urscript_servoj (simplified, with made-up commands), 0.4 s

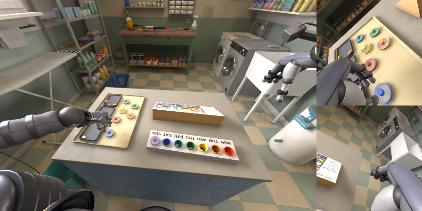R joints 93 45 -57 101 -112 100 -133, 567 -221 340, 0 0 -100, 100 0 0, 96, tips 15 -12 123, 21 106 124, 4 106 125, -13 107 122, -28 104 102. L joints 100 103 -118 134 45 -55 57, 387 413 61, 0 0 -100, -98 -21 0, 23, tips 15 -28 124, 24 -66 125, 7 -66 125, -10 -40 66, -22 -39 60. Torso joints 659. Base. Head 20 42. Camera 128 29 557, 70 25 -67, 34 -94 0
right: servoj([1.6176, 0.7876, -1.0012, 1.7584, -1.9559, 1.7530, -2.3264])
right: rq_move(0)
right: set_thumb([0.015, -0.012, 0.123])
right: set_index([0.021, 0.106, 0.124])
right: set_middle([0.004, 0.106, 0.125])
right: set_ring([-0.013, 0.107, 0.122])
right: set_little([-0.028, 0.104, 0.102])
left: servoj([1.7539, 1.8042, -2.0536, 2.3303, 0.7861, -0.9566, 0.9901])
left: rq_move(193)
left: set_thumb([0.015, -0.028, 0.124])
left: set_index([0.024, -0.066, 0.125])
left: set_middle([0.007, -0.066, 0.125])
left: set_ring([-0.010, -0.040, 0.066])
left: set_little([-0.022, -0.039, 0.060])
set_torso([0.659])
set_base([0.000, 0.000, 0.0000])
set_head([0.3475, 0.7361])

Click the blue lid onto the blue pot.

right: servoj([1.6172, 0.7872, -1.0019, 1.7573, -1.9567, 1.7525, -2.3269])
left: servoj([1.7443, 1.7994, -2.0650, 2.3251, 0.7685, -0.9424, 0.9990])
left: set_little([-0.021, -0.039, 0.060])
set_base([0.000, 0.000, 0.0001])
